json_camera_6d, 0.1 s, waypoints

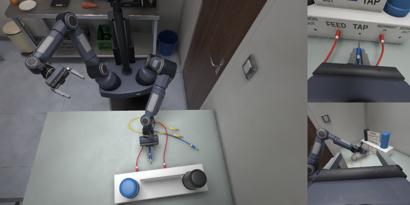R -392 -80 865, 89 46 0, -43 82 -37, 110. L -21 320 1049, 8 99 13, -99 9 -9, 13. Base. Camera 1130, 4 -47 -88
{"right": {"position": [-0.392, -0.080, 0.865], "rotation": [0.168, -0.324, -0.931, -0.432, 0.824, -0.365], "gripper": 0.110}, "left": {"position": [-0.021, 0.320, 1.049], "rotation": [0.102, 0.125, -0.987, -0.992, 0.088, -0.091], "gripper": 0.013}, "base": [0.000, 0.000, 0.000]}

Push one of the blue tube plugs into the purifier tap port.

{"right": {"position": [-0.392, -0.080, 0.865], "rotation": [0.169, -0.325, -0.931, -0.432, 0.824, -0.366], "gripper": 0.110}, "left": {"position": [-0.018, 0.339, 1.039], "rotation": [0.105, 0.128, -0.986, -0.992, 0.088, -0.095], "gripper": 0.000}, "base": [0.000, 0.000, 0.000]}
